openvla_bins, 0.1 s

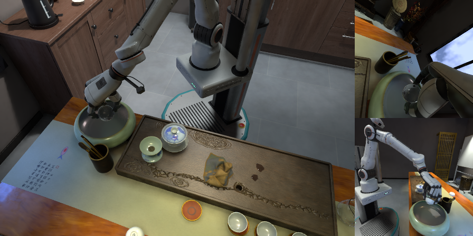R -294 -24 996, -11 49 87, -87 37 -32, 35, tips 21 28 177, 21 105 178, 9 64 89, -15 60 80, -31 60 72. Camera 1623, 1 -63 -78

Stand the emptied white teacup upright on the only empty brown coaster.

141 136 119 118 138 132 38 128 128 128 128 128 128 128 128 128 128 128 128 128 128 128
